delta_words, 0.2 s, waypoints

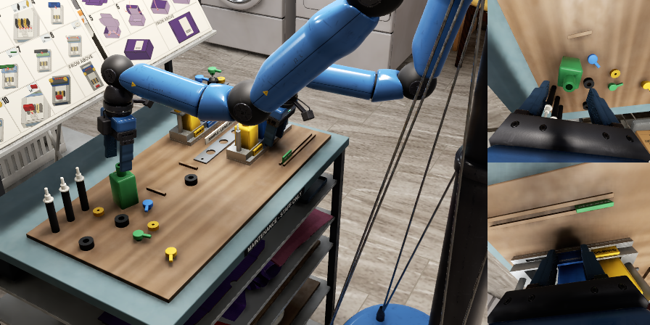R 58 896 1538, -21 97 13, -53 0 -85, 45. L -327 797 1282, -12 99 -9, 59 0 -81, 70. Base. Camera 941, -2 54 84, 100 3 0

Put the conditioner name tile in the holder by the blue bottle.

R down 5 close 6 L right 0 B500500500
